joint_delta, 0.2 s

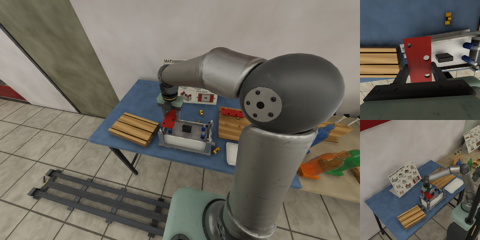R joints -21 16 22 103 -7 63 49, 404 298 994, 0 0 -100, -7 -100 0, 58. Torso joints 441. Base. Head 12 50. Camera 8 167 1449, 63 14 -76, 22 -98 0

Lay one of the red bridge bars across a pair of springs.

R480516511498489488501490 B500500500
